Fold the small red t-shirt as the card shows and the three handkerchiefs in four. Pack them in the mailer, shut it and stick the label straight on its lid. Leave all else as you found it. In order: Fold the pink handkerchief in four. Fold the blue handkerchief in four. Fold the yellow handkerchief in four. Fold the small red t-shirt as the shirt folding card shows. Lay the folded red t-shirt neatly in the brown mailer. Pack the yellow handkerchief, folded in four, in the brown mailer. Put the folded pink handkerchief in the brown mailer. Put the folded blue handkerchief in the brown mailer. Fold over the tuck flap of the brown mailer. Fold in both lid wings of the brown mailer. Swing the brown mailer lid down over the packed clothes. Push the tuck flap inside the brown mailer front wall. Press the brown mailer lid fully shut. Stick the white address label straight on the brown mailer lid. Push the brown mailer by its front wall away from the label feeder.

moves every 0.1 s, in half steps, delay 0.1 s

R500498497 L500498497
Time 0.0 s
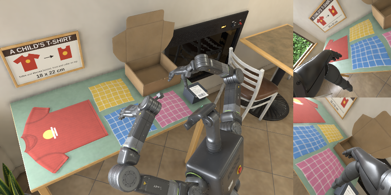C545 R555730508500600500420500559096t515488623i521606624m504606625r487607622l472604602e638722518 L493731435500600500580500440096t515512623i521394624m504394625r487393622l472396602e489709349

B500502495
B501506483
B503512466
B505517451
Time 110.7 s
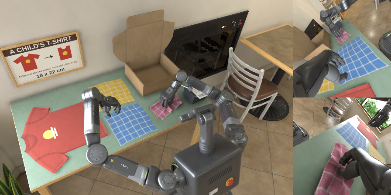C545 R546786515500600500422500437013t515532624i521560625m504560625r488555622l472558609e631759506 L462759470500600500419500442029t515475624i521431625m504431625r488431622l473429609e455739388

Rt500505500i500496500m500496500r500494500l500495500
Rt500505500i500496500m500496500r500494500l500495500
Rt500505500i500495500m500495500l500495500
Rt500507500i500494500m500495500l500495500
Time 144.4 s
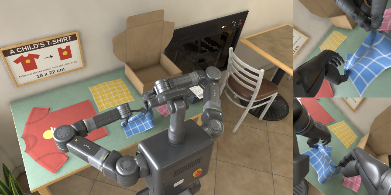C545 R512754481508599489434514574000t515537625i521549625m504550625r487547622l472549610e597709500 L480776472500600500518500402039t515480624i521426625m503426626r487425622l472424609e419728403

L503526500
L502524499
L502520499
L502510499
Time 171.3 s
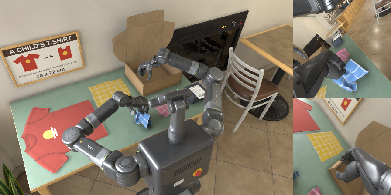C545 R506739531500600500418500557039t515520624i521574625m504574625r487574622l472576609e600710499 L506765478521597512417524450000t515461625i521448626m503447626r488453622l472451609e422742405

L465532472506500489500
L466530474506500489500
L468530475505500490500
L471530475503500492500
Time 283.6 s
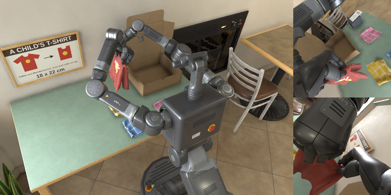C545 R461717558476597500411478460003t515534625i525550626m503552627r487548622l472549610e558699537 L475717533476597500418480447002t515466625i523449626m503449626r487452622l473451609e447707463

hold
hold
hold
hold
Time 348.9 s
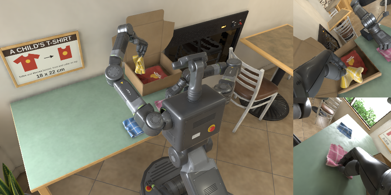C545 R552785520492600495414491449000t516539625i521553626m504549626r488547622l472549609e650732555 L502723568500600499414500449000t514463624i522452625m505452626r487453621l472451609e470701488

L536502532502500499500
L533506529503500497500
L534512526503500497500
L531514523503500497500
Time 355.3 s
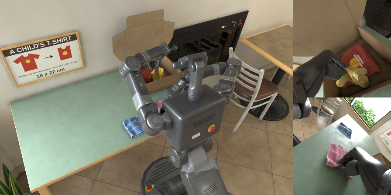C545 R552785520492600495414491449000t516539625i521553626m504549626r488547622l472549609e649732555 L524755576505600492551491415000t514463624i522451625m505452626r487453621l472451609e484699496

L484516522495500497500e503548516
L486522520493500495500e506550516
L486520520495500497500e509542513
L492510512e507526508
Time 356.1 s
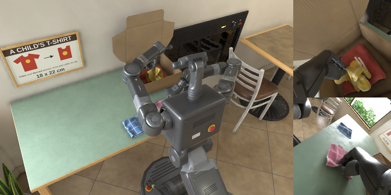C545 R552785520492600495414491449000t516539625i521553626m504549626r488547622l472549609e649732555 L520760582508599487551485415000t514463624i522451625m505452626r487453621l472451609e485710499

hold
hold
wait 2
L494508505496500498500
L489518515495500497500
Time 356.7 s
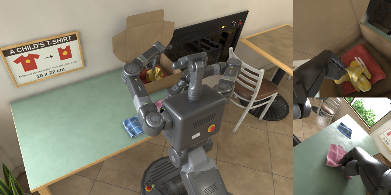C545 R552785520492600495414491449000t516539625i521553626m504549626r488547622l472549609e649732555 L520760582508599487551485415000t514463624i522451625m505452626r487453621l472451609e486710500

L487522519495500497500
L489520518495500497500
L489518515495500497500
L489518512497500497500
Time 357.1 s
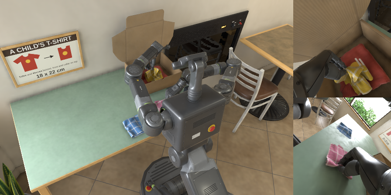C545 R552785520492600495414491449000t516539625i521553626m504549626r488547622l472549609e649732555 L517765587511598482550479416000t514463624i522451625m505452626r487453621l472451609e491714502

L491518511497500497500
L492516509497500497500
L494516508496500498500
L494514508496500498500
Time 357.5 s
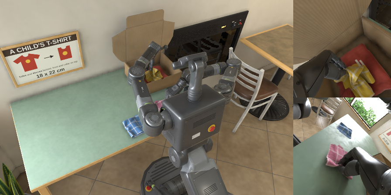C545 R552785520492600495414491449000t516539625i521553626m504549626r488547622l472549609e649732555 L515769589513597479550476417000t514463624i522451625m505452626r487453621l472451609e494718504

L494512508
L492512507499500498500
L492510507497500497500
L492508507
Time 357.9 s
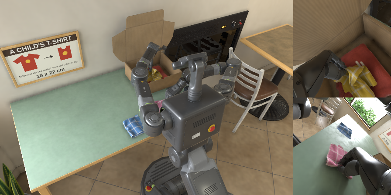C545 R552785520492600495414491449000t516539625i521553626m504549626r488547622l472549609e649732555 L514773591514596477549473417000t514463624i522451625m505452626r487453621l472451609e499720505

L494506505
L495504504
L495504504500500500500
L495504504
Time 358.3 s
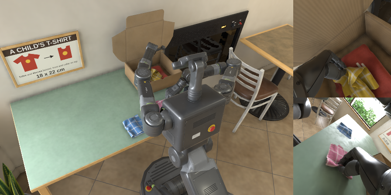C545 R552785520492600495414491449000t516539625i521553626m504549626r488547622l472549609e649732555 L513774593515596476549472418000t514463624i522451625m505452626r487453621l472451609e504721506

L495502504
L496500501500500500500
L497500497
hold
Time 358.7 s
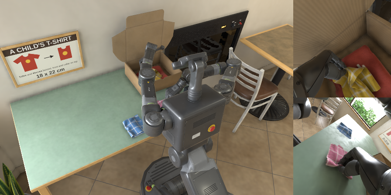C545 R552785520492600495414491449000t516539625i521553626m504549626r488547622l472549609e649732555 L512775595515596475549471418000t514463624i522451625m505452626r487453621l472451609e509722507

L499498496500500500500
L499498496
hold
hold
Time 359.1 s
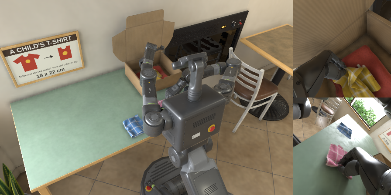C545 R552785520492600495414491449000t516539625i521553626m504549626r488547622l472549609e649732555 L512776595515596475549471418000t514463624i522451625m505452626r487453621l472451609e510722507

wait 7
Lt502485494i498507497m500504497r500499500l500499500
Lt502492497i499500499m499498498r500494501l500495500
Lt501500499i499492500m499491499r500489501l499488501
Lt501504500i500488501m500490500r500490500l500491500
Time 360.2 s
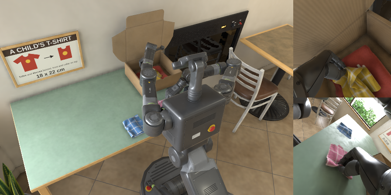C545 R552785520492600495414491449000t516539625i521553626m504549626r488547622l472549609e649732555 L512775595515596475549471418000t514461623i521448625m504448624r487447622l472445610e510722507

Lt501506501i500491500m500491501r500493500
Lt500504501i500496500m500496501l501497499
Lt500505500i500496499m500495500r500494500l501493500
Lt500505500i500496500m500495500r500494500l500493500
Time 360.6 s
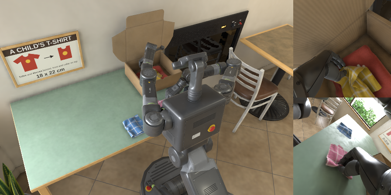C545 R552785520492600495414491449000t516539625i521553626m504549626r488547622l472549609e649732555 L512775595515596475549471418013t515467624i521439625m504439625r487439622l472438609e510722507

Ll500495500
hold
L499496496t500503500i500497500m500497500r500497500l500497500
L499492496t500503500i500497500l500497500
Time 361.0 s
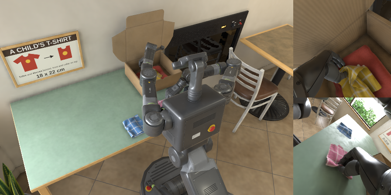C545 R552785520492600495414491449000t516539625i521553626m504549626r488547622l472549609e649732555 L512775595515596475549471418021t515471624i521435625m504435625r487434622l472432609e510722507

L499490496
hold
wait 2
L500496494t500501500i500499500m500499500r500499500
L499484496504502502500
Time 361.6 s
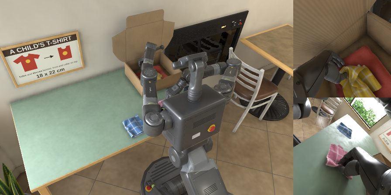C545 R552785520492600495414491449000t516539625i521553626m504549626r488547622l472549609e649732555 L512774595515596475549471418026t515473624i521433625m504433625r487432622l472430609e511722507

L498470494508506503500i500499500l500499500
L495464491510510505500
L496464490511512506500t500501500i500499500m500499500r500499500l500499500
L498464489511514504500l500499500
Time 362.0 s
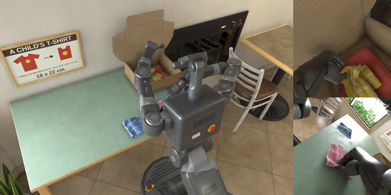C545 R552785520492600495414491449000t516539625i521553626m504549626r488547622l472549609e649732555 L511769594511597480546477414027t515474624i521432625m504432625r487431622l472429609e498718505

L497464487510518502500t500501500l500499500
L492464488508522501500
L491462487508524501500t500501500i500499500m500499500r500499500l500499500
L488464484508524501500
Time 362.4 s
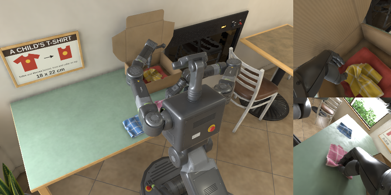C545 R552785520492600495414491449000t516539625i521553626m504549626r488547622l472549609e649732555 L510762593506599486533485407029t515475624i521431625m504431625r487430622l472429609e487715501

L487464482511524501500t500501500l500499500
L486466481511526501500
L486468478510526502500t501501500i500499500m500499500r500499500l500499500
L485472476508524501500
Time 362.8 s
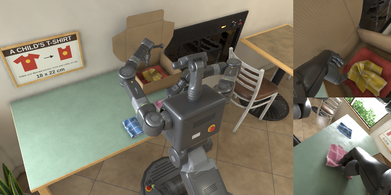C545 R552785520492600495414491449000t516539625i521553626m504549626r488547622l472549609e649732555 L508755590503600493515492401031t514476624i521430625m504430625r487430622l472428609e477713496

L483478478508522501500t500501500l500499500e459496472
L483482478510522499500
L483484475508522501500t500501500m500499500r500499500
L483490475508520501500
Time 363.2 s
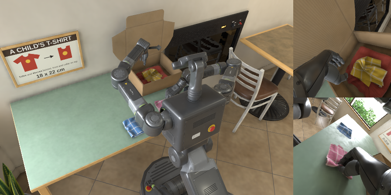C545 R552785520492600495414491449000t516539625i521553626m504549626r488547622l472549609e649732555 L504750585502600499498499400032t515477624i521429625m504429625r487429622l472427609e468713490

L484492479508518501500
L486494481506514500500
L488494484504512502500
L494496490
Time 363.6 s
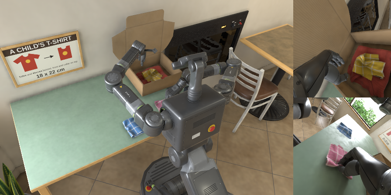C545 R552785520492600495414491449000t516539625i521553626m504549626r488547622l472549609e650732555 L501749582501600504486504401033t515477624i521429625m504428625r487428622l472427609e462715485

L498498494
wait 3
R500500497t501518493
Rt501514495i499492497m500496498r500502500l500502500
R499500498t500502498i500501499m500505499r499510501l500508501
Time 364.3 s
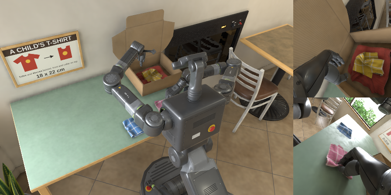C545 R552785520492600495414491449000t516539625i521553626m504549626r488547622l472549609e650732555 L500749581501600505484505401033t515477624i521429625m504428625r487428622l472427609e462715485

Rt499491499i500512500m500511500r500514500l500515500
Rt499489500i500512499m500515499l500515500
Rt500489501r501507499l501509500
Rt500495501i500503500r500506500l501505500
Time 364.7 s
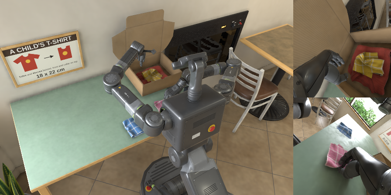C545 R552786520492600495414491449017t515531624i521563625m504562625r488560622l472564609e649732555 L500749581501600505484505401033t515477624i521429625m504428625r487428622l472427609e462715485

Rt500499500
hold
Rt500498500i500502500m500502501r500503500l500502500
Rt500495500i500505500m500505501r500505500l500505500
Rr500505500
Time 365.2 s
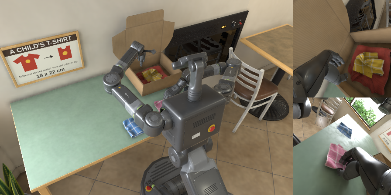C545 R552786520492600495414491449023t515528624i521566626m504566625r488566622l473568609e649732555 L500749581501600505484505401033t515477624i521429625m504428625r487428622l472427609e462715485

Rt500496500
Rt500497500
hold
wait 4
R500490497t501499500l500501500 L498494494502502499500
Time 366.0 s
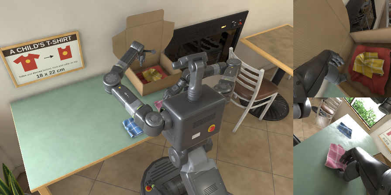C545 R552786520492600495414491449032t515523624i521570626m504570626r488571622l473572609e649732555 L500749581501600505484505401033t515477624i521429625m504428625r487428622l472427609e462715485

R500482497 L496488493502504499500
R500474497i500501500 L495486491
R500474497m500501500r500501500l500501500 L496486493500504500500
R502472499t499500500 L495484491500504500500
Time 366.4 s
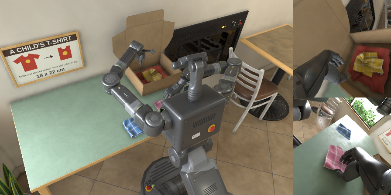C545 R552781520492600495414491449033t516522624i521571626m504570626r488571622l473573609e650731555 L500747580501600505482505402033t515477624i521429625m504428625r487428622l472427609e461715484

R500470500502500499500i500501500r500501500l500501500 L492484491500504500500
R499468498 L491486489502504499500
R499468498500502500500t500499500m500501499r500501500l500501500 L490486488502504499500
R498464501500508500500 L488488486500506500500
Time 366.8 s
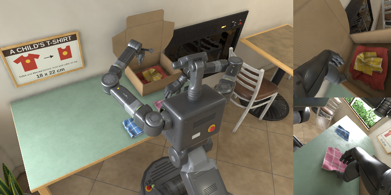C545 R552775521492600496414491450034t515522624i521571626m504571626r488572622l473574609e650728555 L498745578502600505479506402033t515477624i521429625m504428625r487428622l472427609e459714482

R501460504500514497500i500501500r500501500l500501500 L487488485500506500500
R499456508500516497500 L483488483500506500500
R496452511502518499500t500499500m500501500r500501500l500501500 L479488481500506500500
R493450517502520499500e502472499 L476488478500506500500e484494482
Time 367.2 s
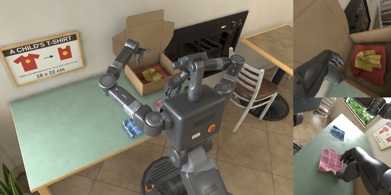C545 R552766523493600497409492460036t515521624i521572626m504572625r487573622l473575609e651724555 L495742575502600505474506403033t515477624i521429625m504428625r487428622l472427609e457714480

R491448521502520499500t500498500i500501499m500502500r500501500l500502500e500470500 L475488477500506500500
R491446526500520497500l500501500e498474501 L473488475500508500500
R490446528500520497500i500502500r500502500l500502500e497476503 L471490475500508500500
R489450530502520499500l500501500 L469490477500508500500
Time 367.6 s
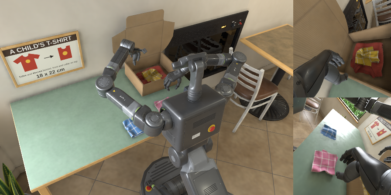C545 R550755529494600498404494474039t515520624i521573625m504574625r487574622l472576609e651718555 L489740571502600505469506405033t515477624i521429625m504428625r487428622l472427609e453714475

R488456532502522499500t500499500i500502500m500501500l500501500 L472490477500508500500
R488464532502524499500 L475494477500508500500
R489470533502524499500t500498500r500501500l500501500 L476496478500508500500
R488476535500528500500 L479498481500506500500
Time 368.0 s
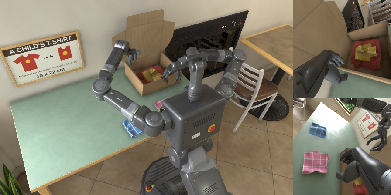C545 R548747536495600500401495491041t515519624i521575625m503575625r487576622l472577609e649714555 L483739566502600505464506407033t515477624i521429625m504428625r487428622l472427609e450715471

R488480535499534498500m501501500 L480498483500506500500
R486482539500538497500 L480500483500506500500
R486482542500538497500i500501500m500501500r500501500l500501500 L480502483500504500500
R484484543499538498500e483480504 L481502485500504500500
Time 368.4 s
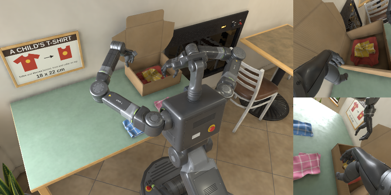C545 R545743545496600500402496517043t515518624i521576625m504576625r487576622l472578609e646711556 L479740563502600505460506408033t515477624i521429625m504428625r487428622l472427609e448716468

R484484546502538499500t500499500m500501500e477476504 L481500485500506500500
R483486547502536499500 L483500486500506500500
R481486545500536497500i500501500r500501500l500501500 L484502485500506500500
R483490547500538497500 L485504486500506500500
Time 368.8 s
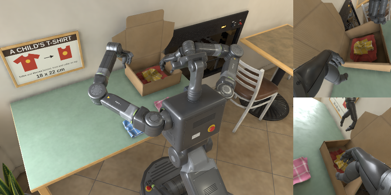C545 R541741555498600500410498544044t514517624i521576625m504577625r487577622l472579609e641707557 L475741561503600505456506410033t515477624i521429625m504428625r487428622l472427609e446718465

R483490547502538499500t501499500m500501500 L487504488500506500500
R481492545500538500500 L489502491500504500500
R481492543499538498500l500501500 L492500491500504500500
R482494540500538497500t500499500 L493500492500504500500
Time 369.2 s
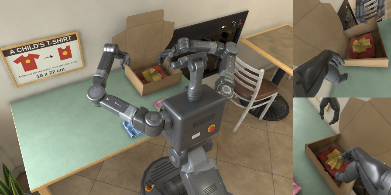C545 R537739566499600500427500568046t515517624i522577625m504578625r487578622l472580610e633704559 L472742559503600505453506412033t515477624i521429625m504428625r487428622l472427609e445719464

R482496537502536499500e460480503 L495502494500504500500
R482500537502538499500
R482504537500538500500 L497500497
R481506536501538502500 L497500497
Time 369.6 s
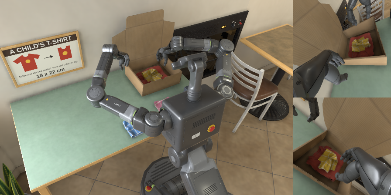C545 R533740574500600500448500585047t515516624i522577625m504578625r487578622l472580610e625701560 L471742558503600505451506413033t515477624i521429625m504428625r487428622l472427609e445720463

R482510537501538502500 L497502497
R484512533502536499500
R484514530502534499500 L499500496
R485516529501534502500
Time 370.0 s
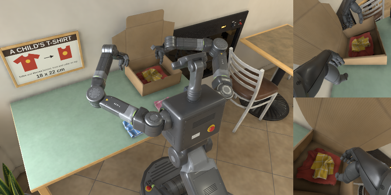C545 R529743582500600500473500596047t515516624i522577625m504578625r487578622l472580610e615701561 L471743558503600505451506413033t515477624i521429625m504428625r487428622l472427609e444720463

R487516527501534502500e459496499 L500500497
R488516523500532500500e458496497
R489514518500530500500
R492518515500528500500
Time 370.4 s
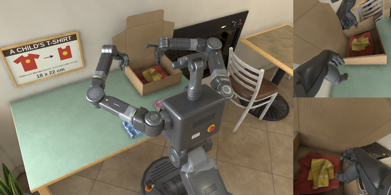C545 R526747587500600500497500600047t515516624i522577625m504578625r487578622l472580610e607701560 L470743558503600505451506413033t515477624i521429625m504428625r487428622l472427609e444720463

R493518514503524500500
R495520510503518500500 L502498499
R497522508500514500500
R497524508500512500500
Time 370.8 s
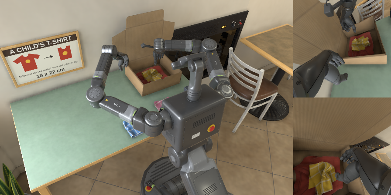C545 R524751590500600500512500599047t515516624i522577625m504578625r487578622l472580610e601703560 L470743558503600505451506413033t515477624i521429625m504428625r487428622l472427609e444720463

R497524505500512500500
R497524505500512500500
R498524504500510500500
R500524503500510500500
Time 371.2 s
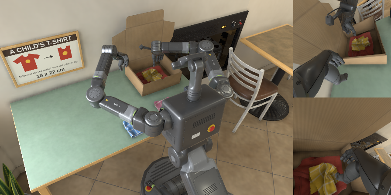C545 R523757592500600500521500598047t515516624i522577625m504578625r487578622l472580610e598706561 L470743558503600505451506413033t515477624i521429625m504428625r487428622l472427609e444720463

R501520502501510502500
R500512500
R502504499500502500500
hold
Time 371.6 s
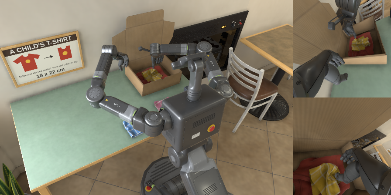C545 R523761592500600500525500597047t515516624i522577625m504578625r487578622l472580610e596708561 L470743558503600505451506413033t515477624i521429625m504428625r487428622l472427609e444720463

R502496499
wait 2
L503498500
R503496500
hold
L504498499
